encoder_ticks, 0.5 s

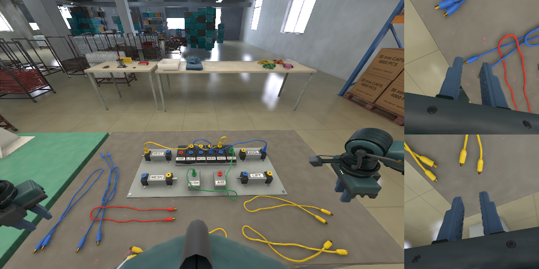R joints 84 89 -94 122 -106 95 -41, 315 -453 171, -9 -28 -96, 96 -27 -1, 22. L joints 23 112 -50 125 92 -58 -106, 270 454 157, 1 2 -100, 80 -60 0, 24. Torso joints 427. Base. Head -2 39. Camera 115 -2 585, 78 -2 -63, -3 -100 0
3003,3063,974,3433,837,3124,1579,22,2309,3326,1483,3475,3098,1387,845,24,427,0,0,2048,2029,2493

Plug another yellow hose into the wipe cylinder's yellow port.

2920,3010,929,3348,839,3033,1822,22,2305,3315,1480,3472,3100,1388,817,24,427,0,0,2048,2030,2493
